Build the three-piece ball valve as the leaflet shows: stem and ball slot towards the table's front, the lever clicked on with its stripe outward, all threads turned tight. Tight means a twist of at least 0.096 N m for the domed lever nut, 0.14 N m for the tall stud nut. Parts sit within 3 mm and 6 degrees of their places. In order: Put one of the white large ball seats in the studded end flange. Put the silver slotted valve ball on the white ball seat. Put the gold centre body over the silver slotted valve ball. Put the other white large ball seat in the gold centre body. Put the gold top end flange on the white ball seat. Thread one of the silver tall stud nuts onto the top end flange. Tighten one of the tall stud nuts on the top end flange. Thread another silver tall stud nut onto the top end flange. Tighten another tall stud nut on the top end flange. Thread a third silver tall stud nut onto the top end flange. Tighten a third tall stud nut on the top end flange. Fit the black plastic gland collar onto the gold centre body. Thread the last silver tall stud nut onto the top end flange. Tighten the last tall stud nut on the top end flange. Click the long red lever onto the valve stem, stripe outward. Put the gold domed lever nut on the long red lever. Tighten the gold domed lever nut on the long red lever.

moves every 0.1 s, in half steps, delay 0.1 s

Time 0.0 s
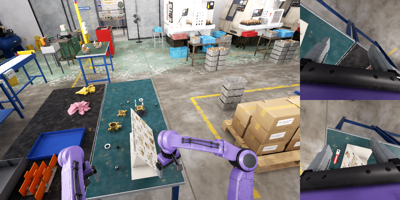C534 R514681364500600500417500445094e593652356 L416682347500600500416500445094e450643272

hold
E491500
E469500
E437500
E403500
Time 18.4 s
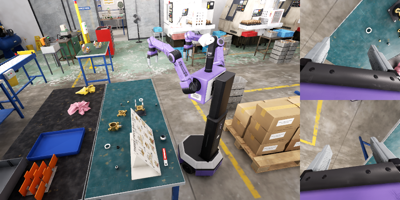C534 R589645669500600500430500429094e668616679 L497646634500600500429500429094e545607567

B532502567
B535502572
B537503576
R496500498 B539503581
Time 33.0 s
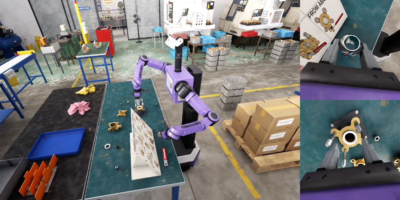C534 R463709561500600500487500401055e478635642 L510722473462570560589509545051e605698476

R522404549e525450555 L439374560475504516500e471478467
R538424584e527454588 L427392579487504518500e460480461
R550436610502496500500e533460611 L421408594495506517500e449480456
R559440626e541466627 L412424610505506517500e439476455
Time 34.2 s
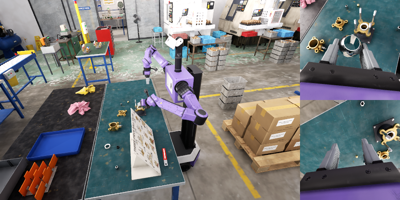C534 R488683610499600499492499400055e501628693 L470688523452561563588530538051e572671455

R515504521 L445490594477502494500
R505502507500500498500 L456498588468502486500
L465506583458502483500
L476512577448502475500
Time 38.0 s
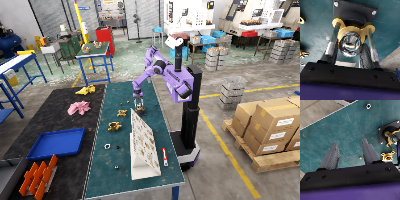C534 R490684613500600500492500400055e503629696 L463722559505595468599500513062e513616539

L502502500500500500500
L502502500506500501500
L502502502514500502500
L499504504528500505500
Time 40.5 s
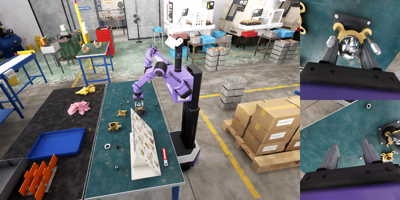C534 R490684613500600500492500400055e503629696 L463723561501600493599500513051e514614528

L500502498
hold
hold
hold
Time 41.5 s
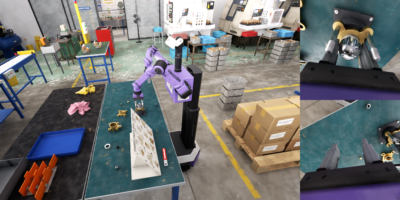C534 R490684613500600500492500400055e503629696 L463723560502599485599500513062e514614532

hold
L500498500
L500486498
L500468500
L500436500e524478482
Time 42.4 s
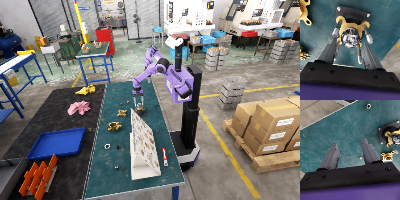C534 R490684613500600500492500400055e503629696 L463709560502599485599500513062e521608528

L503442425503542494500e531488414
L506476387506562491500e525502381
L508496361508574489500e527518359
L510508349508580489500e531532349
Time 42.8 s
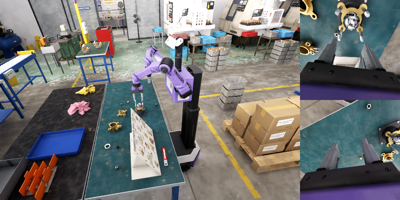C534 R490684613500600499492499400055e503629696 L464699548501599487599498490062e526607511

L510512349510580492500e536544352
L509512370507572493500e536546374
L508510398505558495500e533542402
L505506436503536496500
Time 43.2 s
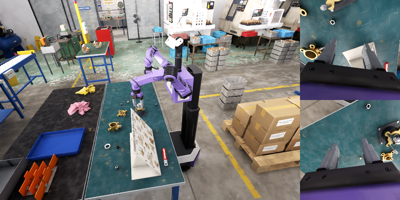C534 R490684613500600500492500400055e503629696 L465701525501600492586495449062e532614489

hold
hold
hold
hold
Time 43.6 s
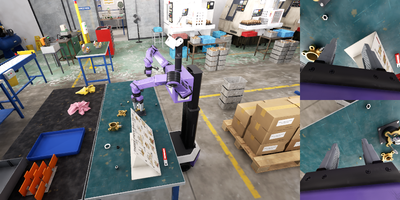C534 R490684613500600500492500400055e503629696 L466701519501600493579495440062e533616486

hold
R500496498 L500496500
R500484500e500484500 L500484500e500482500
R500466500e500464500 L500466500e500464500
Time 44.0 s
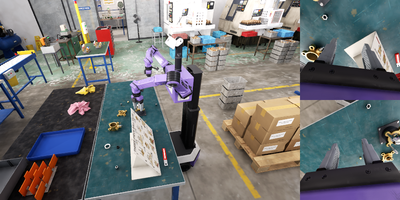C534 R490684613500600500492500400055e503628696 L466701519501600492580494440062e533615486

R500446500e500448500 L500446500e502448500
R502434500e502440498 L502434500e504440501
R502434500e502440498 L502434500e504440501
R502436500e502440500 L500436500e502440500
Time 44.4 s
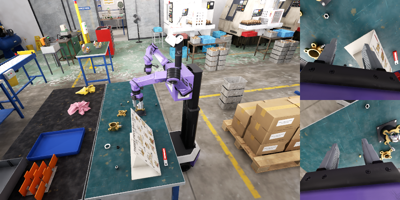C534 R490675613500600500492500400055e503620696 L466693519501600492580494440062e534607486

R500440500e500440500 L500440500e500442500
R500446500e498442500 L500446500e498442500
R500460500e496452499 L500460500e496450499
hold
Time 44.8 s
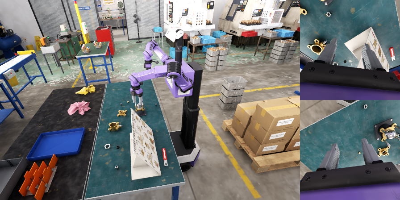C534 R490666613500600500492500400055e503610696 L466683519501600492580494440062e534597486

R500492500
hold
hold
hold
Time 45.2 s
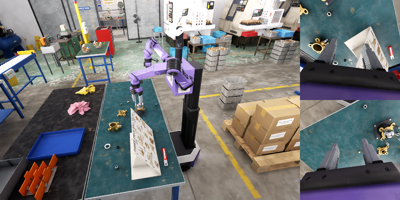C534 R490664613500600500492500400055e503609696 L466681519501600492580494440062e533596486

hold
B503500499
B513500495
B528500489
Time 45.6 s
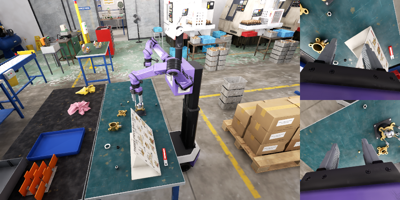C534 R490664613500600500492500400055e501609696 L464681520501600492579495439062e531596486

B543499483
B553499479
B557499478
L496502501 B554499479
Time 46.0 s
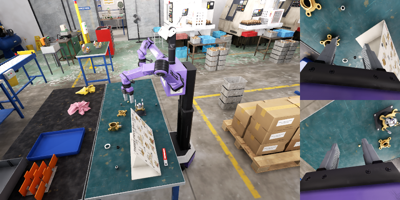C534 R469664614500600500487500401055e487609697 L440682522501600492576494435062e506596485

B545499482
B530499488
B514500495
hold
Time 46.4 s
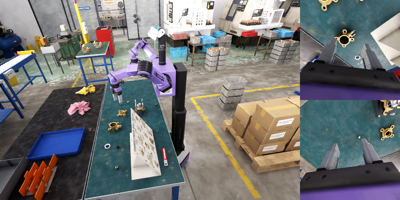C534 R456664616501600500483500402055e478609698 L423682526501600492573494432062e488596486

hold
hold
hold
hold
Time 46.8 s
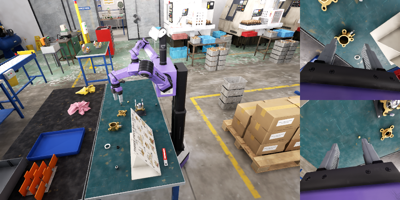C534 R458664616500600500483500401055e478609698 L425681525500600492573494432062e489596486

hold
hold
hold
hold
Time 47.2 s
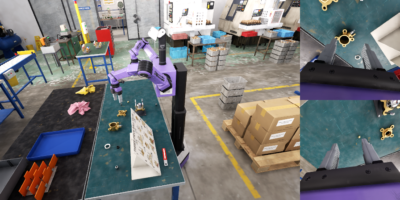C534 R458664616500600500483500402055e478609698 L425681525500600492573494432062e489596486

hold
hold
E508502
E531507
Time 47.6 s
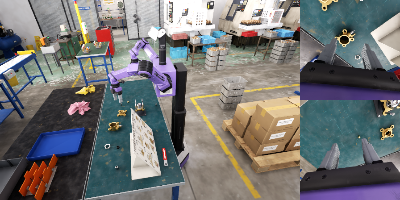C534 R458664616500600500483500402055e478609698 L424681526501600492573494432062e489596486

E561515
E582520
E583521
E561515
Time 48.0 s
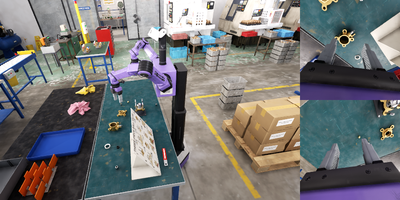C534 R458664616500600500483500402055e478609698 L424681526500600492573494432062e489596486

hold
hold
hold
hold
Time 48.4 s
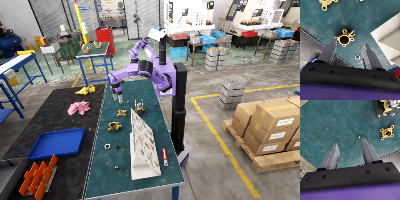C534 R458664616500600500483500402055e478609698 L424681526501600492573494432062e489596486

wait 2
L490526484503518499526
L478556468504536497500
L461596453506552497500e458572456
L447624446506562497500e446590456
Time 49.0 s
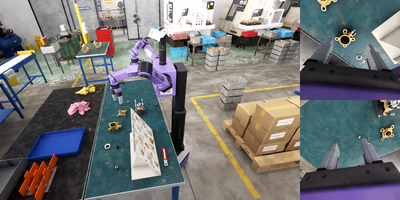C534 R458664616500600500483500402055e478609698 L423686523501600493565495425088e485601482

L439642444508564497500e442602461
L437646443507566499500e444604469
L442632447506564501500e455598474
L451610452506558501500
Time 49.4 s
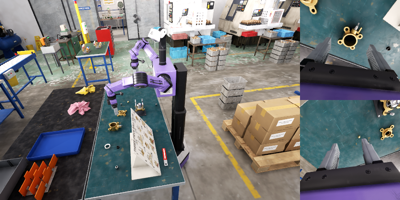C534 R458664616500600500483500402055e478609698 L413708514501600497535497406088e476617477

L467570465505542503500
L482536479
hold
L498502499
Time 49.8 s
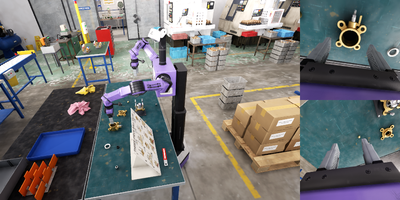C534 R458664616500600500483500402055e478609698 L408719509501600500513500401088e473624475

hold
hold
hold
L497522501
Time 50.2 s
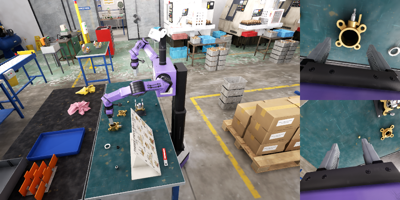C534 R458664616500600500483500402055e478609698 L408719509500600500513500401088e473624475

L496542500
L497558501
L497558501
L498554499
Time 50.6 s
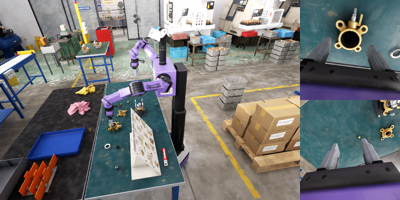C534 R458664616500600500483500402055e478609698 L407726509500600500513500401088e471628477

L500550500e487528504
L500538500
L500528500
hold
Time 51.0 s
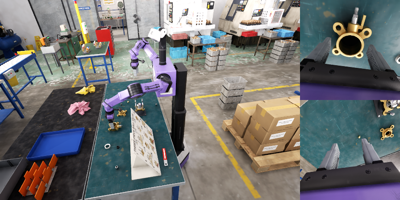C534 R458664616500600500483500402055e478609698 L407733509500600500513500401088e469631478

L500508500500500500460
L500502500500500500460
L500502500500500500460
L502502501500500500490
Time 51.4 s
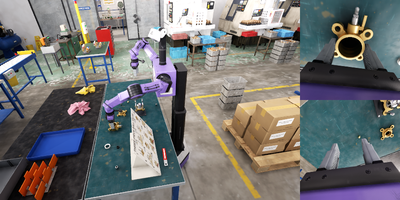C534 R458664616500600500483500402055e478609698 L407735509500600500513500401066e468632478

L502502501500500500490
L502502501500500500490
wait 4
L502486501
L503468504
L517440515
L533412533e531448487
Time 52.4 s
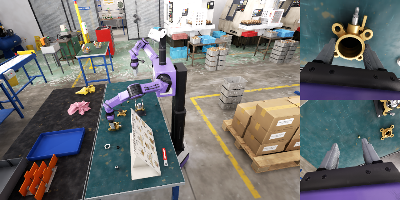C534 R457664616500600500483500402055e478609698 L407733509500600500513500401066e469630477

L559392555e541436485
L579386574
L592386588
L598392594
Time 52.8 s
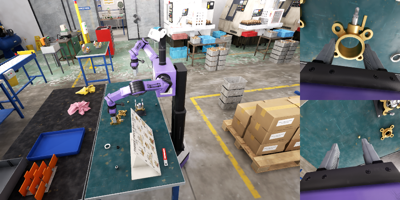C534 R458664616500600500483500402055e478609698 L416718517500600500513500401066e476619475

L600396594e541432512
L602398595500502500500
L603404596
L605410597
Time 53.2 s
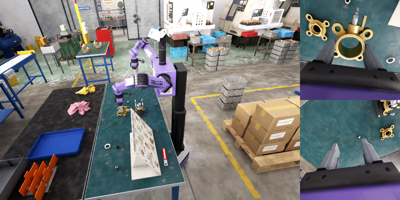C534 R458664616500600500483500402055e478609698 L432702532500600500513500401066e483607477

L609428602e527440539
L613448604e515446549
L615474604e502452557
L610496597501500498500e492456568
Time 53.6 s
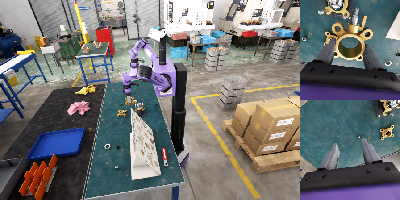C534 R458664616500600500483500402055e478609697 L449691548499600500512500401066e487598484

L585522575e482470565
L557540550e472488558
L529546526e470502541
L514540512
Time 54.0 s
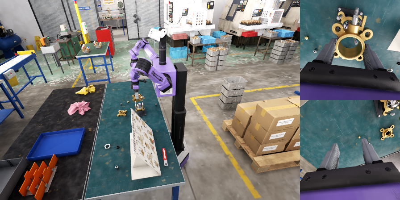C534 R458664616500600500483500402055e478609698 L462696560500600500512500401066e483594494

L505524503
hold
hold
hold
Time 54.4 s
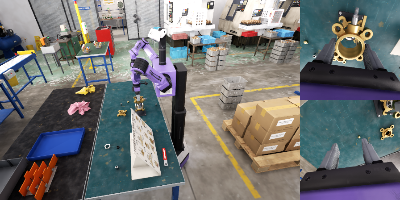C534 R458664616500600500483500402055e478609698 L463700560500600500512500401066e481595496

hold
hold
L502502501500500496500
L501510503501500494500
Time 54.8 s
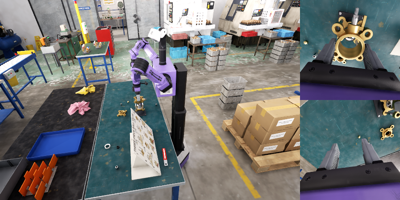C534 R458664616500600500483500402055e478609698 L463700560500600500512500401066e481595496

L501516503
L501518503
L502518501
L502518501
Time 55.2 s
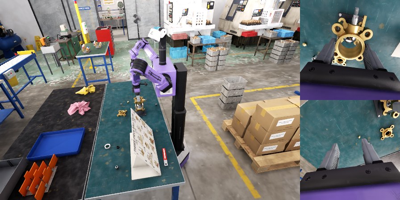C534 R458664616500600500483500402055e478609698 L463704561503600500512500401066e478596497

L503520499
L502520501e483514511
L503526499
L500530500
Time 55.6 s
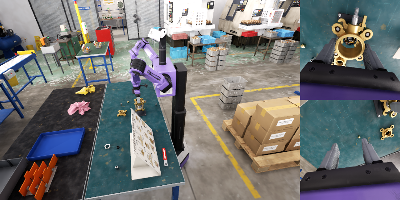C534 R458664616500600500483500402055e478609698 L463708561502600500512500401066e475598499

L500534500
L502534501
L503530499
L503524499
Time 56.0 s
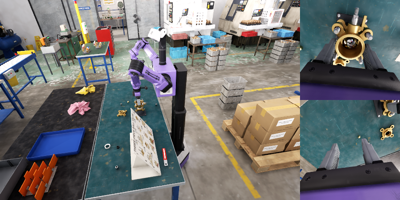C534 R458664616500600500483500402055e478609698 L463714561502600501513500401066e472600503

L503516499
L500510500
hold
hold
